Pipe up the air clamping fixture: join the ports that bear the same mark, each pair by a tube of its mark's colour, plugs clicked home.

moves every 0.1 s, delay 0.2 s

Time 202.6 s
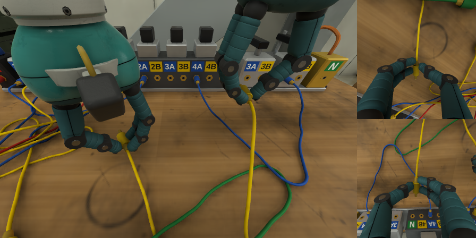C543 R525521288500600500400500500006t500487644i512510646m488511646e597466275 L478534277500600500415500448006t500512645i512491646m488487646e404467279 E500543

R541514531500497500500 L537487544499526500500e538491514
R542514531500497500500 L536505549499527500500e540501512
R540514532 L531516551500526500500
R532514534500498500500 L523520551501521499500
R522513535 L516520548501514499500
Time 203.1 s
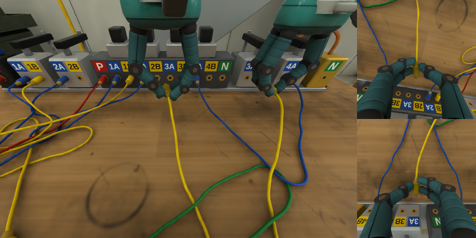C543 R547529304500600499400500495006t500487644i512510646m488511646e610467266 L496526298500600499401500488006t500512645i512491646m488487646e420460285 E500543

R512511528 L508516538501507500500
R504507520 L503511525
R501503510 L500506512
L500502504
R500500500501500500500
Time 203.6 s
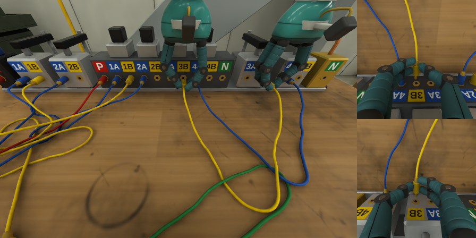C543 R556534319500600499400500493006t500487644i512510646m488511646e609470266 L502534318500600499400500506006t500512645i512491646m488487646e435466287 E500543

hold
R500501500
R500501502 L499501502500499500500
R500501504 L499500504500498500500
R500500506 L500500505499497500500
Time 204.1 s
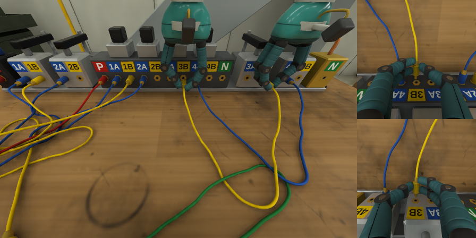C543 R556535319500600500400500493006t500487644i512510646m488511646e608470266 L502534319500600500400500505006t500512645i512491646m488487646e435466287 E500543

R500500506 L500500505
R500500505 L500500505500499500500
R500500505 L500500505
R500500506 L501500505
R500500506 L500500506
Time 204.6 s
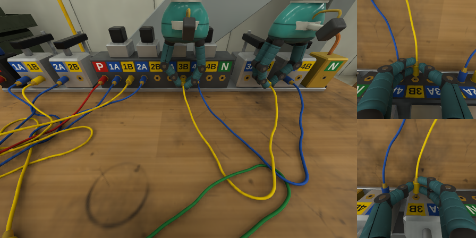C543 R557535322500600500400500493006t500487644i512510646m488511646e607470267 L502534322500600499400500502006t500512645i512491646m488487646e436467287 E500543

R500500506 L500500506
R500499508 L500500507
R500499508 L500500508
R500499509 L500499508
R500499511 L500499510
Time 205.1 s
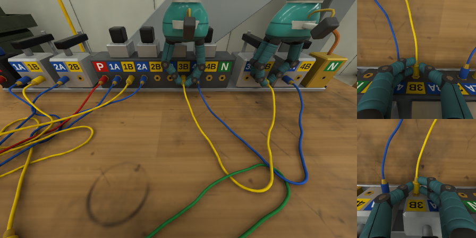C543 R557535325500600499400500493006t500487644i512510646m488511646e605471269 L502534324500600499400500502006t500512645i512491646m488487646e438467287 E500543

R500499512 L500499511
R500499511 L499499511
R500498513 L499499512
R500498515 L500499515
R500498517 L499498517
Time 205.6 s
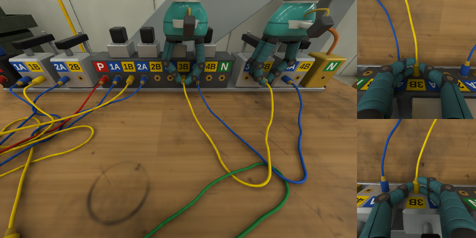C543 R557535327500600499400500493006t500487644i512510646m488511646e604471271 L502534326499600498400500502006t500512645i512491646m488488646e440467288 E500543

R500498519 L499499517
R500502504500500500500 L500504504500499500500t500480489i500515493m500517492
L500503503t500484492i500512494m500514494
Lt500488495i500509496m500511496
Lt500492497i500506497m500508497
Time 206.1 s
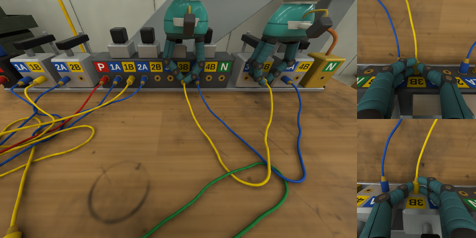C543 R557535327500600498400500492006t500487644i512510646m488511646e603471271 L503533327499600499400499503001t500509643i512492645m488489646e441467287 E500543

R500502506 L499503505t500495499i500503499m500505498
Lt500499500i500499500m500502499
L499503504501499499500t500498499
R500502504 L499503503
R500502503 L499503502i500501500
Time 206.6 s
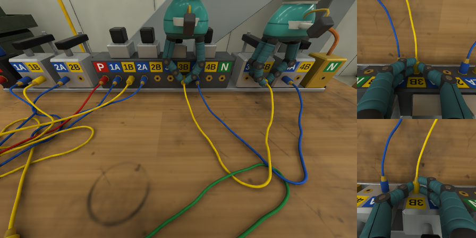C543 R557535326500600497400500492006t500487644i512510646m488511646e603471271 L503533327499600499400499503003t500510644i512491645m488488646e441467287 E500543

hold
hold
R500501501500500500500 L500501501500500500500
hold
hold
hold
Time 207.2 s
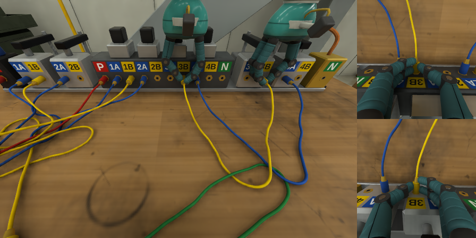C543 R557535326500600498400500492006t500487644i512510646m488511646e604471270 L502533326500600500400500503003t500510644i512491645m488488646e439467287 E500543

R500500501 L500500501500500500500
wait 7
Rt500525486i500481491m500481491
Rt500513494i500491496m500491496 Lt500499500i500501500m500502500
Rt500499500i500500501m500500501 Lt500501500i500499500m500499500
Rt500498500i500501500m500501500 Lt500502500i500498500m500498500
Rt500497500i500502500m500502500 Lt500503500i500497500m500497500
R500501500i500503499m500503499 Lt500504500i500496500m500496500
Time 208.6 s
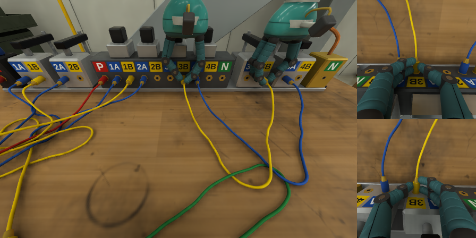C543 R557535326500600498400500492009t500485645i512511647m488512646e604471270 L502533326500600500400500503005t500511644i512491646m488487647e439467287 E500543

Rt500498500 Li500496500m500496500
Rt500499500 L500500500i500496500m500496500
Rt500501500 Li500498500
R500498500 L500498500m500497500
R500495500t500501500 L500495499500499500500
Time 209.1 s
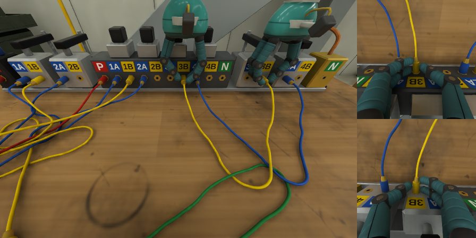C543 R557535326500600498400500492015t500483645i512514646m488515646e604471270 L502533326500600500400500503014t500515644i512485646m488482646e439467287 E500543

R501488498t500497500i500505500m500504500 L500489496t500505501i500495501m500495500
R501482493t500496501i500506501m500504501 L500482493
R500475484t500496501m500504501 L499473483t500505501i500495501m500499500
R499469474 L499467469t500503501m500501500
R490471467500496500500 L488472463499495500500m500502500
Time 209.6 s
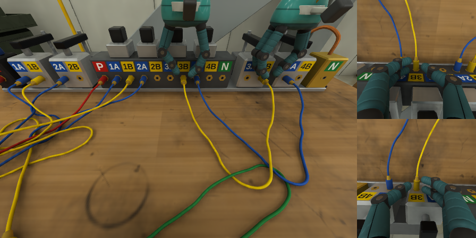C543 R557527322500600498400500492021t500480645i512519646m488519646e607467268 L502525322500600500400500502023t500519645i512481646m488478646e436463287 E500543

R475481466500490500500t500499500 L469484463499489500500
R461492472500481500500m500501500 L454495467499481500500e448493490
R452497480500473501500 L448500473499473501500
R449499484500468501500 L446502476499468501500
R449500485500466500500 L446502476500466500500
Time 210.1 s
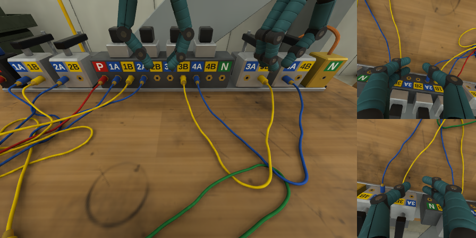C543 R544518308500600499404500471024t500479646i512520647m488520646e608464268 L488516305500600500402500481024t500521645i512480647m488479646e418458285 E500543

R449500485500466500500e463500521 L445502476500466500500
R448500485500466501500 L446501476499466500500
R448501485500466501500 L446501476499465501500
R449500485500466501500 L446502476499465501500
R451500486500468501500 L449502477499467500500
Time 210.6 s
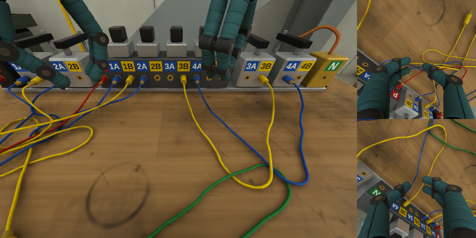C543 R512517299500600499446500416024t500479646i512520647m488520646e584465281 L455517291500600500438500421024t500521645i512480647m488479646e384455266 E500543

R454500487500470501500 L453501479500470500500e467484453
R463500489500475501500 L462501483500475501500
R474500493500483500500 L473500488499482501500
R486501496500491500500 L485501494499490500500
L495500498
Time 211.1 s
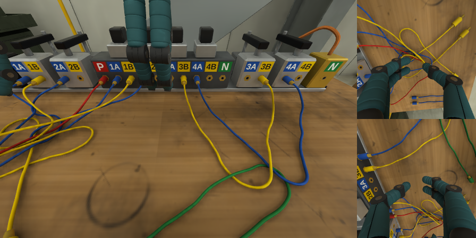C543 R491518293500600499492499400024t500479646i512520647m488520646e566465285 L433518282500600500482500402024t500521645i512480647m488479646e369449247 E500543

hold
hold
hold
L500500501 B496499504
B486496514
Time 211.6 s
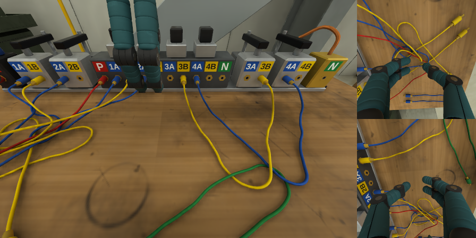C543 R488518293500600500497500400024t500479646i512520647m488520646e562465285 L430518280500600500488500401024t500521645i512480647m488479646e367448242 E500543

B472492527
R501498496501499500500 B459487539
B450484548
B445482553
B444482554
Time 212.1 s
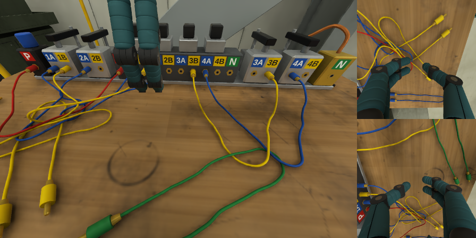C544 R489518293500600500497500400024t500479646i512520647m488520646e564465287 L430518281500600500488500401024t500521645i512480647m488479646e367448247 E500543

B447483551
B454485544
B464488535
B476493524
B490497510
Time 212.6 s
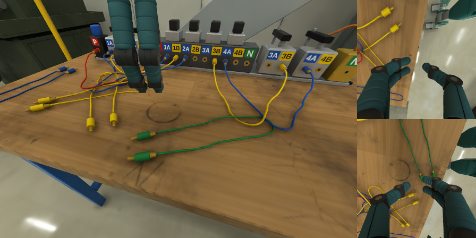C543 R489518293500600500497500400024t500479646i512520647m488520646e562465286 L430518281500600500488500401024t500521645i512480647m488479646e367448243 E500543

hold
hold
hold
hold
hold
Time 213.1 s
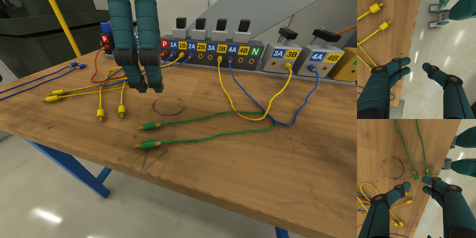C544 R489518293500600500497500400024t500479646i512520647m488520646e563465285 L430518281500600500488500401024t500521645i512480647m488479646e367448242 E500543

hold
hold
hold
hold
R496518501500486500500 L500499515500493500500
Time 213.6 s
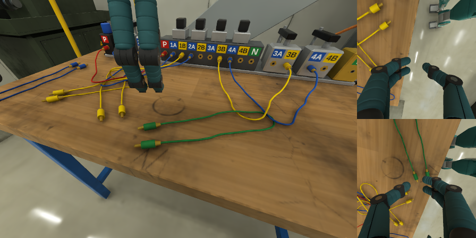C543 R489518293500600500497500400024t500479646i512520647m488520646e563465285 L430518281500600500488500401024t500521645i512480647m488479646e367448242 E500543

R492536503500473500500 L500499530500486500500
R492540504500480500500 L500499533500484500500
R493532503 L500498528501486501500
R496518501 L500499516501492501500
R499506500
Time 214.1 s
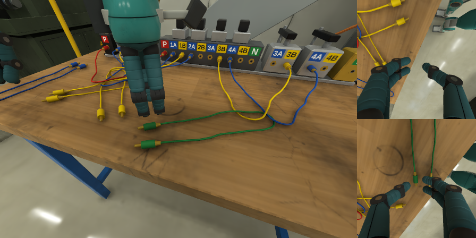C544 R486531294501600500523500403024t500479646i512520647m488520646e560471285 L430517292500600499507499400024t500521645i512480647m488479646e369450247 E500543

hold
hold
R500504500500499501500
R499509500
R499513500500499500500
